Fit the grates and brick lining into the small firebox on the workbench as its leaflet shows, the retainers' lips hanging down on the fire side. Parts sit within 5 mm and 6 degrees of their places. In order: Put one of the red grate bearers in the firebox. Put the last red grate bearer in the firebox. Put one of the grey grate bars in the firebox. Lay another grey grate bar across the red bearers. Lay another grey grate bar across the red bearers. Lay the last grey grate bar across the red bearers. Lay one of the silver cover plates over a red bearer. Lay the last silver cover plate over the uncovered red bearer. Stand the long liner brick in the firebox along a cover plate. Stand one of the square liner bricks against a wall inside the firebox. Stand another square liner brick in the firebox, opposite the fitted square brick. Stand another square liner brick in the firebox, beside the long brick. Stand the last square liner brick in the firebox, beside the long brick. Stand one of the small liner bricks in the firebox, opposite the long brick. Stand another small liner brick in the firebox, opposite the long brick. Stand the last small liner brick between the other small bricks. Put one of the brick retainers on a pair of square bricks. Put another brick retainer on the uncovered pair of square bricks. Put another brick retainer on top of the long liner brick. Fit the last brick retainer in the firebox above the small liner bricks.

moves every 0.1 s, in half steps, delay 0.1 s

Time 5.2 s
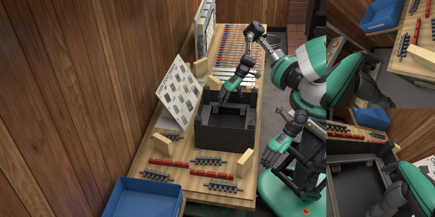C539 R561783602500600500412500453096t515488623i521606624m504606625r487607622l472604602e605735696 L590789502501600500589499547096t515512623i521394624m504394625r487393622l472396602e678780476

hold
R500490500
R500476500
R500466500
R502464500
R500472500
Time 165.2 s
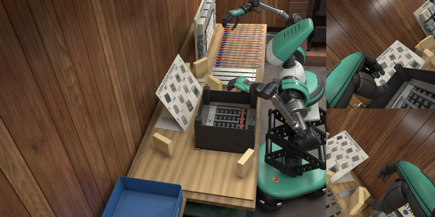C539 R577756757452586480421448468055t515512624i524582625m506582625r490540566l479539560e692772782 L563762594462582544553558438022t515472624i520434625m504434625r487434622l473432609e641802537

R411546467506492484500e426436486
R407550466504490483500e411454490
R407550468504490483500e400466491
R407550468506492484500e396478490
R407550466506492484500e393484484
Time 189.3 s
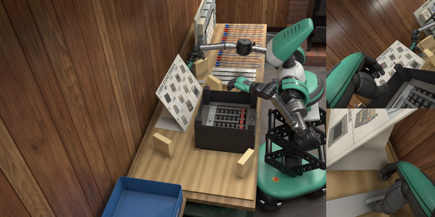C539 R506831724505600493420500439058t513508624i524582625m506582625r490540566l479539560e603792753 L563762594462582544553558438022t515472624i520434625m504434625r487434622l473432609e640802538

R497498488t504506500
Rt504506500
hold
Rt503506500
hold
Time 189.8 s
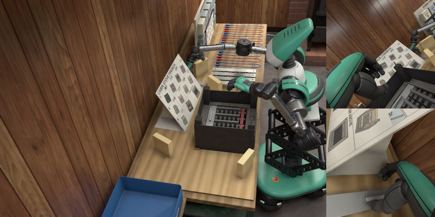C539 R505831722505600493421500439056t515511624i524582625m506582625r490540566l479539560e603792751 L563762594462582544553558438022t515472624i520434625m504434625r487434622l473432609e640802537

hold
hold
R499484498t501504500i500499500
R500468500t500501500i500493500m500494500
R502458501501494502500t499500500i500488500m500489500
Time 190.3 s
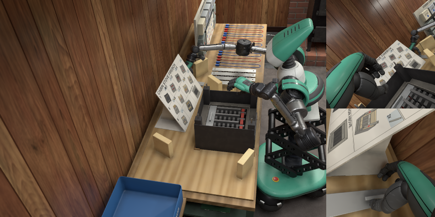C539 R505829722505600493420499439054t516512624i524581625m506582625r490540566l479539560e603792751 L563762594462582544553558438022t515472624i520434625m504434625r487434622l473432609e640802537

R505462505503484503500i500488500m500489500
R507474511506472507500i500488500m500489500
R508484514505462511500t500504500i500501500m500501500
R507490513504458515500t500513499i499498499m500498499r500500498l500500498
R509490512504460515500t500505500i500497500m500496500r499500500l501500500
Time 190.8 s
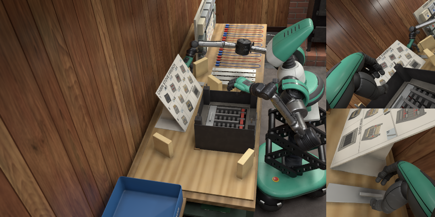C539 R506822724499600496436497423039t515515624i524568625m506570625r490540566l479539560e601789748 L563762594462582544553558438022t515472624i520434625m504434625r487434622l473432609e640802537

R509490510504462515500t500507500i500496500m500496500r500500501
R506490509502466514500t500508501i500497501m500497501r500500501l500500501
R505494505501474512500t500505500i500499500m500499500
R503496503501482510500t501513497i499493498m500493498r500500497l500500498
R503496503499490504500t500503500i500499500m500498500r499500500l501500500
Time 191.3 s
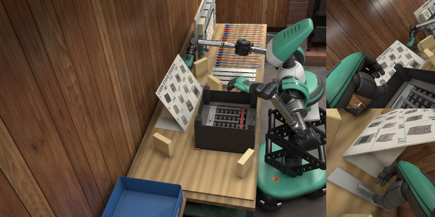C539 R507820726487599497463492408023t515527624i523564625m506565625r490540566l479539560e600789746 L563762594462582544553558438022t515472624i520434625m504434625r487434622l473432609e640802537

Rt500505499i500498500m500499500r500500501
Rt500510498i500496499m500497499r500501499l500500499
Rt499500500i500501500m501500500r500500501l500500501
R500504500t499496501i500503501m500502501
R499520498l500500501
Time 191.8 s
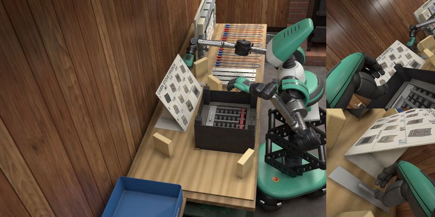C539 R507820727486599496465491407013t515533623i523561625m506562625r490540566l479539560e600789745 L563762594462582544553558438022t515472624i520434625m504434625r487434622l473432609e640802537

R499540496502502501500t500497501
R498546499e508522525
R498542501e506516515
R500532500
R502522499
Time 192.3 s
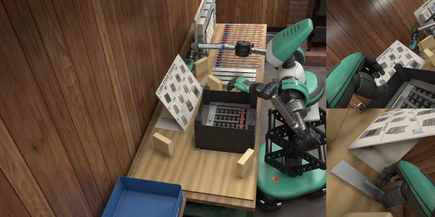C539 R507829726485599497464492407018t515530624i523563626m506564625r490540566l478539560e601793749 L563762594462582544553558438022t515472624i520434625m504434625r487434622l473432609e640802538

R502512499
hold
hold
hold
Rt501504501i500494500m500495500
Rt501504500
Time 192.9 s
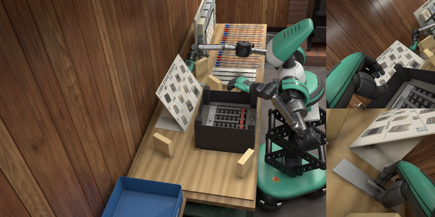C539 R507831726485599497464492407017t514531624i523563626m506564625r490540566l478539560e602794749 L563762594462582544553558438022t515472624i520434625m504434625r487434622l473432609e640802538

Rt501505500i500494500m500495500
Rt501507500i500494500m500495500
Ri500499500m500495500
Rt501506500m500495500
Rt502505498i499495498m500498499
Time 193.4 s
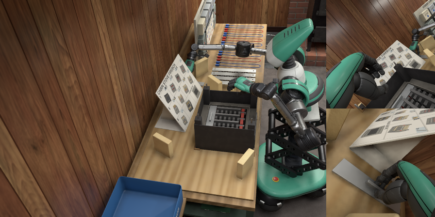C539 R507831726485599497464492407006t514536625i524557626m506556626r490540566l478539560e602794749 L563762594462582544553558438022t515472624i520434625m504434625r487434622l473432609e640802538

Rt503514495i499490497m500494497r500501498l501500498
Rt504522491i498486495m500490494r500500497l501500497
Rt504524490i497486495m499489494
Rr500500497l501500497
Rr500500497
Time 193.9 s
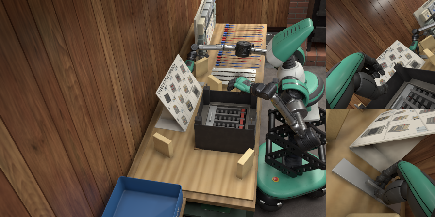C539 R507831726485599497464492407002t514538624i524555626m506555625r490540564l479539557e602794749 L563762594462582544553558438022t515472624i520434625m504434625r487434622l473432609e640802538

R501502502l501500498
R499496502r500500497l500500498
R501490502
R502482501i497486494r500501497l500500498
R510466499501500504500
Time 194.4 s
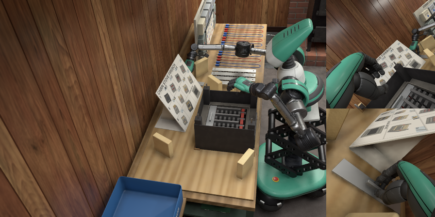C539 R507830726486599497464492407002t514538624i524555626m505555625r490540559l479539554e602794749 L563762594462582544553558438022t515472624i520434625m504434625r487434622l473432609e640802537

R525448500502500506500r500501498l500501498
R539430500500500508500
R549418500501500510500
R556408500503500512500r500501499l500501499e551470561
R560402501503500512500e553464554
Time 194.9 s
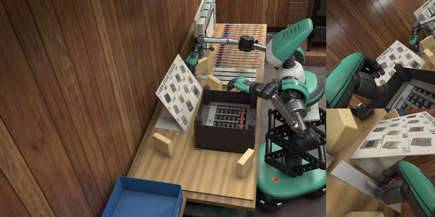C539 R515815726479598498465491407002t514537624i524554626m505555625r490541557l478540552e609791761 L563762594462582544553558438022t515472624i520434625m504434625r487434622l473432609e640802538

R562408490501506510500e549466547
R560424470499518504500r499501499l500501500e549468539
R558442452500532500500e541470529
R558454437499542498500e537468522
R558464429497548497500e530460511
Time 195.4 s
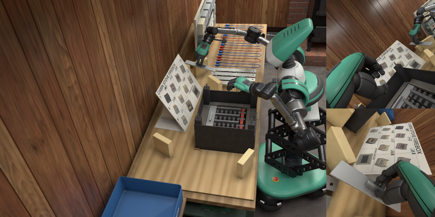C539 R530796720474596504450490414002t514537624i524554626m505555625r490542556l478542551e622782773 L563762594462582544553558438022t515472624i520434625m504434625r487434622l473432609e640802538

R556464428495550495500
R556460428495550495500
R558468429495550495500
R556464430495550497500
R554464430495552497500e493436458
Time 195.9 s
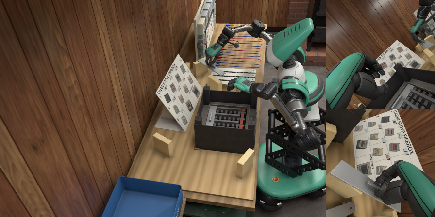C539 R546788702481597512417490445002t514537624i524554626m505555625r490542556l478542551e627771773 L563762594462582544553558438022t515472624i520434625m504434625r487434622l473432609e641801537

R556464428495552497500e490432447
R558464429495550497500e488434439
R558464429495550497500e488436431
R556464430495550497500e492434420
R553468433496548499500
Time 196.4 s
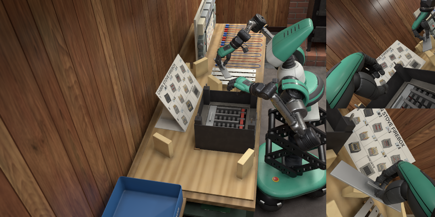C539 R562779682490598515401491493002t514537624i524554626m505555625r490542556l478542551e624751755 L563762594462582544553558438022t515472624i520434625m504434625r487434622l473432609e640802537

R548468438496544499500
R541472450496538499500
R534478462498530499500
R521486476498518501500
R510492489500508500500
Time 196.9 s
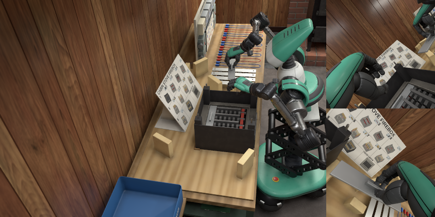C539 R572774670494599515403491523002t514537624i524554626m505555625r490542556l478542551e624742740 L563762594462582544553558438022t515472624i520434625m504434625r487434622l473432609e640802538

R502496499500502500500
hold
hold
B500501500
B498506500
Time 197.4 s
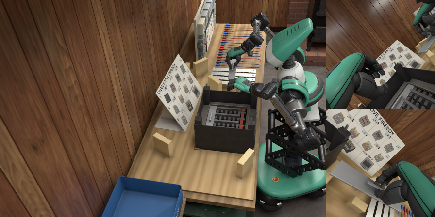C539 R572774670494599514404491525002t514537624i524554626m505555625r490542556l478542551e624742738 L563762594462582544553558438022t515472624i520434625m504434625r487434622l473432609e640802538

B496512500
B494519500
B493524500
B491530500
B489535500
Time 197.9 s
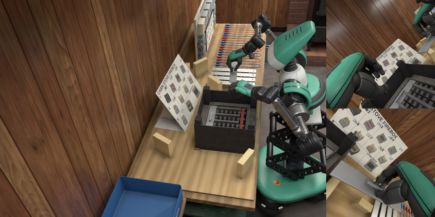C539 R573774659494599514403491525002t514537624i524554626m505555625r490542556l478542551e624742727 L564762583462582544553558438022t515472624i520434625m504434625r487434622l473432609e641802526

B488540500
B487543500
B486546500
B486548500
B486549500
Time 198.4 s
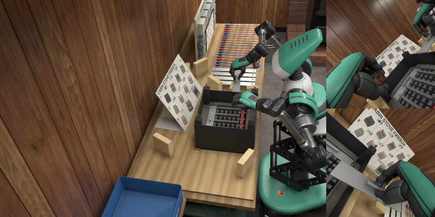C539 R574774634494599514404491525002t514537624i524554626m505555625r490542556l478542551e625742703 L565762559462582544553558438022t515472624i520434625m504434625r487434622l473432609e642802502

B485548500
B485548500
B486546500
B487543500
B488539500
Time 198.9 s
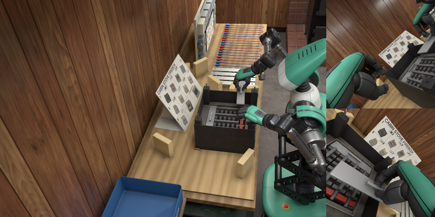C539 R575774611494599515404491525002t514537624i524554626m505555625r490542556l478542551e626742682 L566762535462582544553558438022t515472624i520434625m504434625r487434622l473432609e642802481

B490536500
B491531500
B492525500
B494519500
B497512500
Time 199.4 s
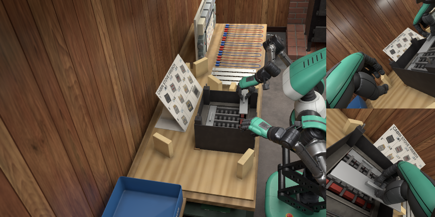C539 R575774593494599515404491525002t514537624i524554626m505555625r490542556l478542551e627742663 L566762518462582544553558438022t515472624i520434625m504434625r487434622l473432609e643802463

B499506500
hold
hold
hold
hold
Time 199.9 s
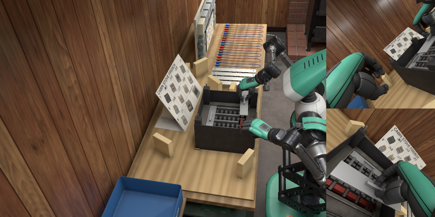C539 R575774592494599514404491525002t514537624i524554626m505555625r490542556l478542551e626742660 L566762516462582544553558438022t515472624i520434625m504434625r487434622l473432609e643802459

hold
hold
hold
R502510501
R504526501
R502548501
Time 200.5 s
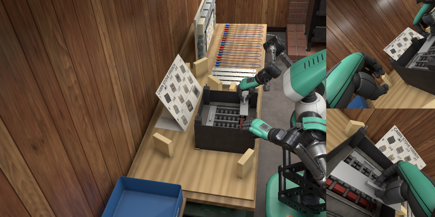C539 R575776591494599514403491524002t514537624i524554626m505555625r490542556l478542551e626742661 L566762516462582544553558438022t515472624i520434625m504434625r487434622l473432609e643802459

R500564500
R502576499e486516508
R502574499e487514505
R502560499e488512503
R502542499
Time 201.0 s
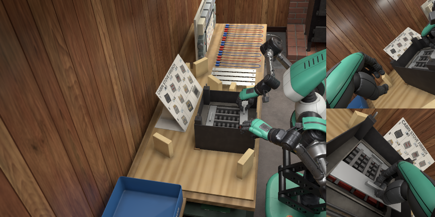C539 R575792592494599514404491525002t514537624i524554626m505555625r490542556l478542551e623746662 L566762516462582544553558438022t515472624i520434625m504434625r487434622l473432609e643802459

R502522499
hold
hold
hold
hold
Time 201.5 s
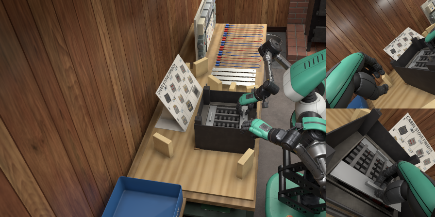C539 R575799592494599514404491525002t514537624i524554626m505555625r490542556l478542551e621748662 L566762516462582544553558438022t515472624i520434625m504434625r487434622l473432609e643802459

R500500500498504494500
R498504501495506489500
R496508501495506487500
R496506501496506486500
R499504502497504488500
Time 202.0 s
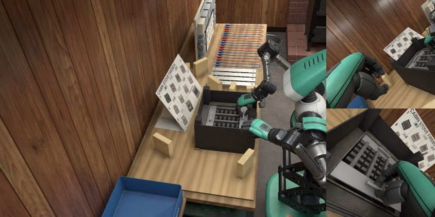C539 R575801592503599512404500529002t514537624i524554626m505555625r490542556l478542551e619750662 L566762516462582544553558438022t515472624i520434625m504434625r487434622l473432609e643802459

R500504500497504490500
R500508500498502494500t504524490i496486494r500501500
R500512500
R498510501
R498504501
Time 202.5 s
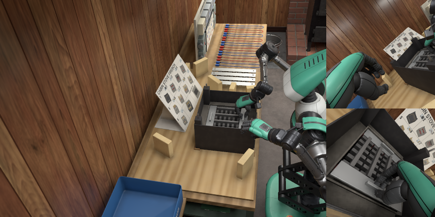C539 R575803592508599510405505530002t513537624i523554626m505555625r490543556l478542551e618751662 L566762516462582544553558438022t515472624i520434625m504434625r487434622l473432609e643802459

R500506500502500506500
R504510499503500512500
R506510498504500514500
R506508498502500514500
R504506499503500510500
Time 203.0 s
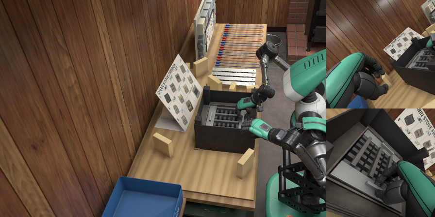C539 R575807592501599512405497530002t513537624i523554626m505555625r490543556l478542551e618751662 L566762516462582544553558438022t515472624i520434625m504434625r487434622l473432609e643802459

R504504501502500506500
R502502499
hold
hold
hold
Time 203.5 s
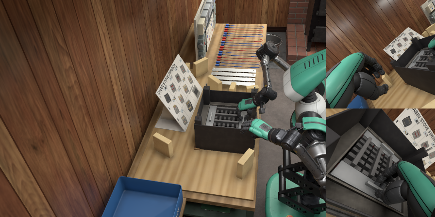C539 R575808592497599513405493530002t513537624i523554626m505555625r490543556l478542551e618751661 L566762516462582544553558438022t515472624i520434625m504434625r487434622l473432609e643802459

Rt502513496i499493497m500494497
R501494502t501500500i500499500m500499500
R501478502t500499500i500501500m500501500e510488499
R502456499501500502500t500499500i499502500m500502500
R502434499501498502500t500499500i499503500m500503500
R502428501500496500500t500497500i500507500m500505500r500499502l500499501
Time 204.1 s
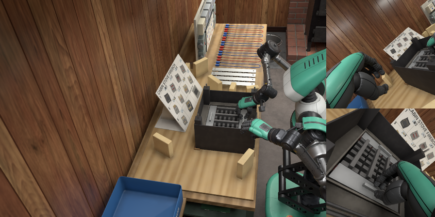C539 R575803592496599513405493530005t513535625i523555626m505556625r490543556l478542551e620749661 L566762516462582544553558438022t515472624i520434625m504434625r487434622l473432609e643802459

R501450504500496500500t501497500i501505500r500498506l501498505
Rm501502500r500499504l500499503
Rr500497504l501499505
Rt501500500r500498504l501499504
hold
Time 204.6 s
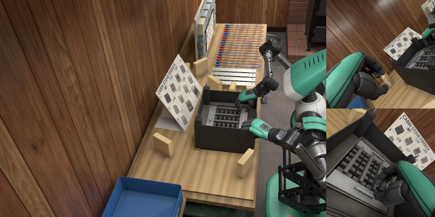C539 R575794592496599513404492528013t514532625i524561626m506561625r490541561l478540555e622747662 L566762516462582544553558438022t515472624i520434625m504434625r487434622l473432609e643802459

hold
R500464516500484506500t500496500i500504500m500505500r500501502l500500501
R502436531499470511500t500490500i500510500m500510500
R503448526498476509500t500485500i500515500m500514500e530500546
Rm500511500
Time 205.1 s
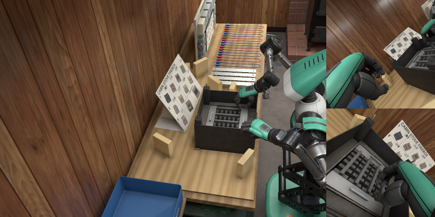C539 R575787595491599512402489518021t515529625i524565626m506566625r490540566l478539559e625747669 L566762516462582544553558438022t515472624i520434625m504434625r487434622l473432609e643802459

hold
hold
hold
hold
Ri500501500
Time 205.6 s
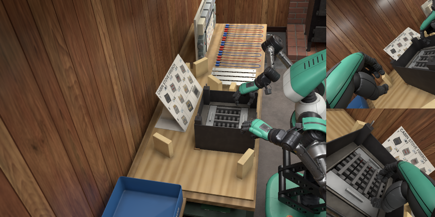C539 R575785596489599511402487514045t515517625i524577626m506576625r490540566l478539559e627747670 L566762516462582544553558438022t515472624i520434625m504434625r487434622l473432609e643802459

Rt500493501i499508501m500505501r500499505l501499501
Rt500483501i498519501m499514501r499501525l501498515
Rt500476499i497522500m498524501r498526550l499510538
R501498502t501478497i498519497m498524499r497557549l494541546
Ri499511497r499558529l492562528
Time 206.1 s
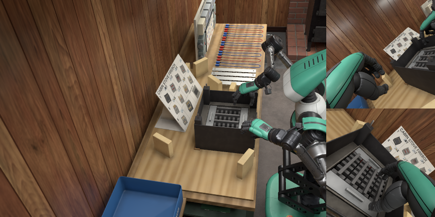C539 R575785596489599511402487514076t515501626i522595627m506590627r489542594l480537577e627747670 L566762516462582544553558438022t515472624i520434625m504434625r487434622l473432609e643802459

Rr499542505l495551506
Rr500517498l499528493
Rr500509498l500511495
hold
R501492510499490502500t500510502i500491502m500495500r500495500l500495503
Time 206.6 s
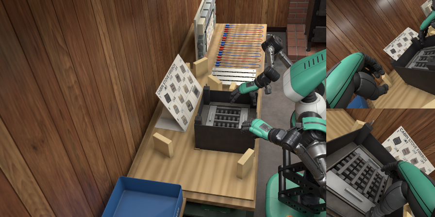C539 R575785596489599511402487514096t515488623i521605624m504606625r487605622l473601604e627747671 L566762516462582544553558438022t515472624i520434625m504434625r487434622l473432609e643802459

R500478533498470509500t499516502i500485502m500490500r500487500l500490505
R501470553495454514500t499516501i500485501m500488500r500488500l500490505
R502474564491448515500t500511500i500490500m500488500r500488500l500490503
R501480566491448515500t500510500i500491500m500488500r500488500l500489501
R498486565491448515500t500512500i500490500m500488500r500488500l500489500e560578590
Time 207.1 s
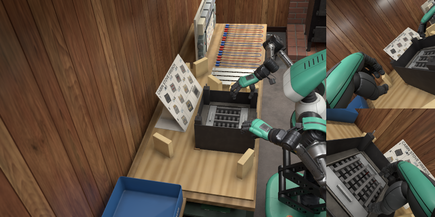C539 R574780605479598503403480486071t515505625i521589626m504593625r487593621l473590609e633756688 L566762516462582544553558438022t515472624i520434625m504434625r487434622l473432609e643802459

R498492563489448513500t500505500i500490500m500488500r500489500l500496500e568578578
R498494563487448512500t500503500i500497500m500495500r500495500l500497500
R498494565486448510500t500503500i500497500m500495500r500496500
R496494565486450508500
R494496566485450506500t500500499m500499500
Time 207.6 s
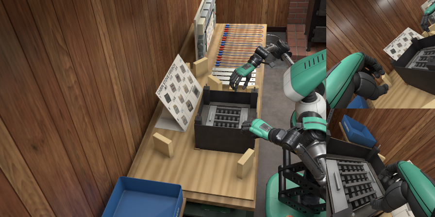C539 R574777622472593478426464443048t515515625i521578626m504578625r488578622l473579609e652780708 L566762516462582544553558438022t515472624i520434625m504434625r487434622l473432609e643802459

R494500564485448504500t500507499i500495499m500497499
R494508564485446504500t500501500i500499500m500499500
R493516562484446502500
R493530560484448500500i500502500
R493552551483452498500
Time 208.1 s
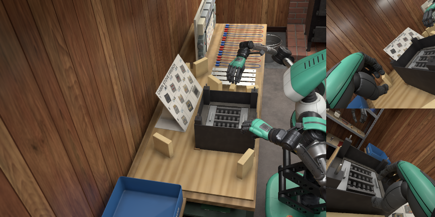C539 R573778637481588457456453423042t515518624i521575626m504576625r488577622l473579609e654789711 L566762516462582544553558438022t515472624i520434625m504434625r487434622l473432609e643802459

R495570538487460497500e481532497
R499582519493474498500e496526499
R502578506498488499500e507522502
R502564499e513516503
R500544500
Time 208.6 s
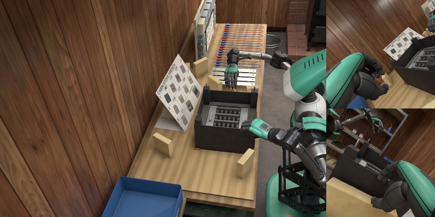C539 R572795645496583445479445419044t515517624i521576625m504576625r488577622l473579609e652797710 L566762516462582544553558438022t515472624i520434625m504434625r487434622l473432609e643802459

R500518500
hold
hold
R500510492500498500500
R500522484500496500500
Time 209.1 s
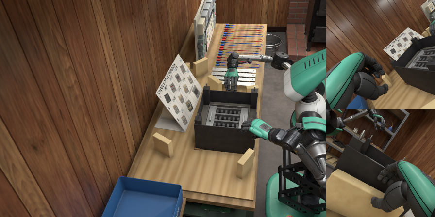C539 R572800645496583445479445419044t515517624i521576625m504576625r488577622l473579609e653799711 L566762516462582544553558438022t515472624i520434625m504434625r487434622l473432609e643802459

R500532484
R499532488
R498528492
R499520496
R499514498
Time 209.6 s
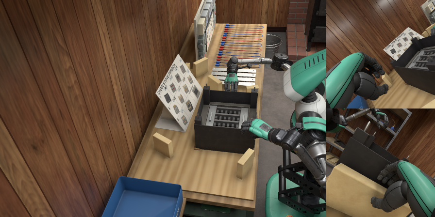C539 R572808642497583445480445419043t515517624i521576625m504576625r488577622l473579609e652801710 L566762516462582544553558438022t515472624i520434625m504434625r487434622l473432609e643802459

R499510498
R500506500m499502500
R501502502
R501502504506500498500
R501502504512500497500
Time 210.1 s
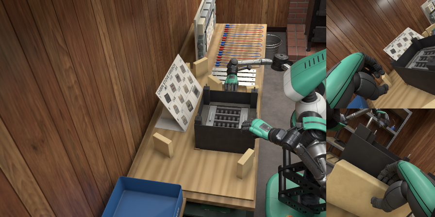C539 R572810642497583445480445419044t515517624i521577625m504576625r488577622l473579609e653802710 L566762516462582544553558438022t515472624i520434625m504434625r487434622l473432609e643802459

R501502504517500495500
R502504506521500494500
R502506506525500493500i500497500m500499500
R502508506525500493500m500498500r500498500
R501512504521500494500m500496500r500497500
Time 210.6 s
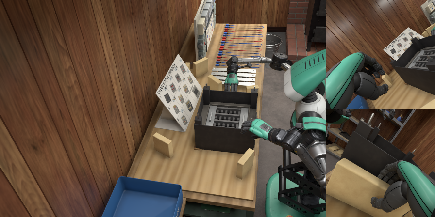C539 R572810643500591458479458412047t515517624i521579626m503579625r487579622l473579609e650799710 L566762516462582544553558438022t515472624i520434625m504434625r487434622l473432609e643802459

R501510502517500495500i499495500r500497500
R501502502m500499500r500499500
Rm501500500
Ri500498499r500501500
hold
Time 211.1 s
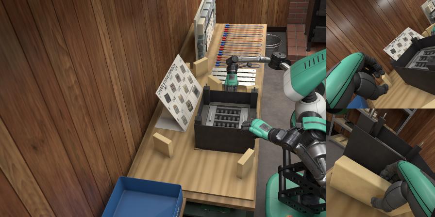C539 R572812644502595469478470407043t515517624i520575626m504576625r487576622l473579609e648798709 L566762516462582544553558438022t515472624i520434625m504434625r487434622l473432609e643802459

Rt500503500m500497500r500497500l500497500
R499498498504500499500t500505500i501500500m500495500r500495500l500495500e496490499
R499496496506500498500t500505500i500501501r500495500l500495500
R499494496508500498500t500505500m500498500r500495500l500495500
R499494496507500496500t500504500i500501500m500501500r500495500l500495500
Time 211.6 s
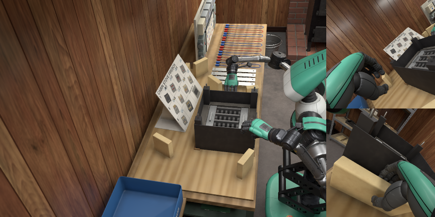C539 R572812644503596471478472407037t515521625i521575625m504573625r487573622l473574609e648796709 L566762516462582544553558438022t515472624i520434625m504434625r487434622l473432609e643802459

R499496496508500498500t500504500r500499500l500495500
R499496496506500498500t500505500r500501500l500495500
Rt500506499i500496500m500498500r500498500l501500500
Rt502522493i500488498m500494498r500497499
Rt504535485i499480495m500490497r500495499l500499500
